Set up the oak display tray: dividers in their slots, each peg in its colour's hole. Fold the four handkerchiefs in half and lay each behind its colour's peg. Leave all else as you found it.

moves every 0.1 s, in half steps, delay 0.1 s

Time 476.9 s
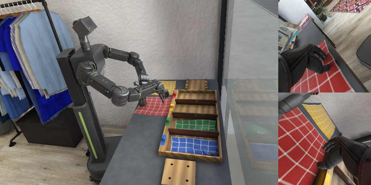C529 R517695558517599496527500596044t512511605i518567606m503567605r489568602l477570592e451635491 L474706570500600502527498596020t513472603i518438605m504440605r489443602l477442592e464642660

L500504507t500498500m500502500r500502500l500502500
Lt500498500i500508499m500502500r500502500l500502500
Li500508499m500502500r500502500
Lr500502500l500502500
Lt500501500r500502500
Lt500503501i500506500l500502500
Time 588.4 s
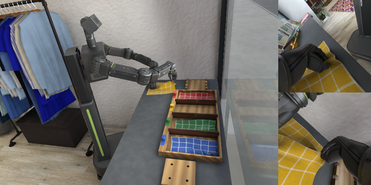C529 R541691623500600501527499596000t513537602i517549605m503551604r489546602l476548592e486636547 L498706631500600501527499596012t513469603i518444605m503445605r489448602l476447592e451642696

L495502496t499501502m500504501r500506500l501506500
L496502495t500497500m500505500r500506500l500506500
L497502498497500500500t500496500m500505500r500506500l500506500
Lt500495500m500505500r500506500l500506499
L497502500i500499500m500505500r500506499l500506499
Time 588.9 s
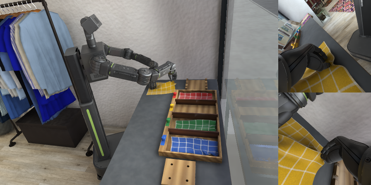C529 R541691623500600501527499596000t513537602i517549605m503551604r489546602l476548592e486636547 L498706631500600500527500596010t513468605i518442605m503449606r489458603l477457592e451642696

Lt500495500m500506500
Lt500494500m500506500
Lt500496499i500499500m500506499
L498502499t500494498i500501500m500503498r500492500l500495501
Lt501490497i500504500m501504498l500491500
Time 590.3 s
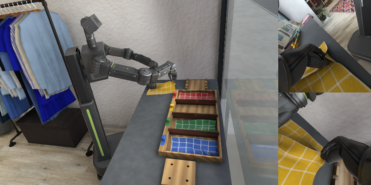C529 R541691623500600501527499596000t513537602i517549605m503551604r489546602l476548592e486636547 L498706631500600500527500596000t513462604i518445604m504453606r489453602l476452591e450642696

L496492499t501488495
L496486499
L497482500
L496480502m500506498
L496478502
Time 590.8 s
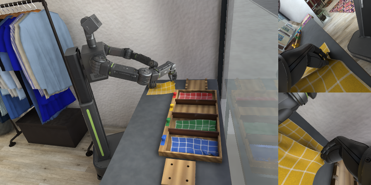C529 R541691623500600501527499596000t513537602i517549605m503551604r489546602l476548592e486636547 L498703631500600500527500596000t513461604i518445605m503453606r489453602l476452591e450641697

L496478502
L496476502r500501500
L496476502
L496474502
L495474504
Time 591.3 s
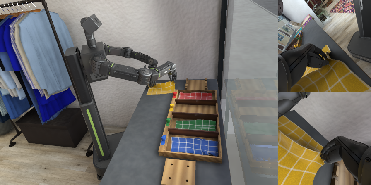C529 R541691623500600501527499596000t513537602i517549605m503551604r489546602l476548592e486636547 L497699631500600500527500596000t514460604i518444605m503453606r489454602l476452591e450639698

L495476504
L495476504
L495478504i500504499
L496480505
L496480505
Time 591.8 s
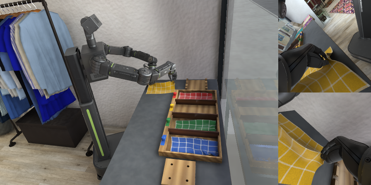C529 R541691623500600501527499596000t513537602i517549605m503551604r489546602l476548592e486636547 L497694632500600500527500596000t514460604i518444605m503453606r489454602l476452591e450637700

L496482505
L496484502
hold
L497494500
hold
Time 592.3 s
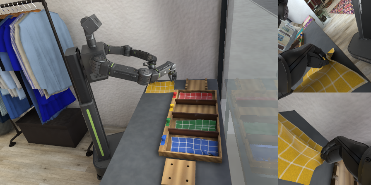C529 R541691623500600501527499596000t513537602i517549605m503551604r489546602l476548592e486636547 L497692633500600500527500596000t514460604i518444605m503454606r489454602l476452591e449636701

hold
hold
hold
hold
L497498500
Lt500490496
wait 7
R498492499 L497492500e506490499
R498486499 L497486500
R497478498 L498480499
R497474498 L498476499
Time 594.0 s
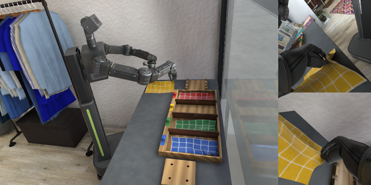C529 R541689623500600501527499596000t513537602i517549605m503551604r489546602l476548592e486636546 L496690633500600500527500596000t514460604i518444605m503454606r489454602l476452591e450635702

R497470498 L498472499
R498466496 L498470499
R498464496 L497468498
R496462495 L497466498
R496460495 L497464498
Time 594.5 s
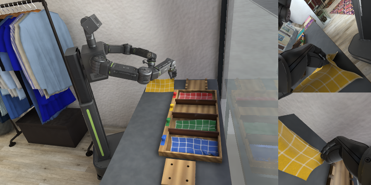C529 R541683622500600501527499596000t513537602i517549605m503551604r489546602l476548592e487633544 L496685633500600500527500596000t514460604i518444605m503454606r489454602l476452591e450632703

R496460495 L497462498
R496458495 L497460498
R497458493 L497460498
R497456493e507474493 L497460498e507478500
R497456493 L498460496e509470501
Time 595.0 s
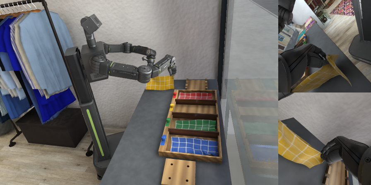C529 R541675621500600501527499596000t513537602i517549605m503551604r489546602l476548592e487629542 L496677632500600500527500596000t514460604i518444605m503454606r489454602l476452591e451629704

R496456492 L496460495e508468503
R496458492 L496462495e510466500
R494460491 L495464494e508474499
R494462491 L496464492e506478499
R495466489 L496466492e508482496
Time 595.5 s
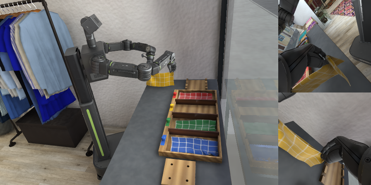C529 R540667620500600501527499596000t513537602i517549605m503551604r489546602l476548592e488625540 L496670631500600500527500596000t514459604i518444605m503454606r489454602l476452591e452623704

R494468488 L495468489
R493470485 L494470488
R493472485 L495472486
R493474485 L494476488
R495478486 L495480489
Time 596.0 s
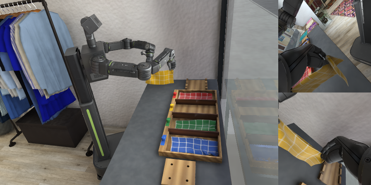C529 R540661617500600501526499596000t513537602i517549605m503551604r489546602l476548592e488622537 L495664629500600500527500596000t514459604i518444605m503454606r489454602l476452591e453620704

L496486492
R496492495
hold
hold
hold
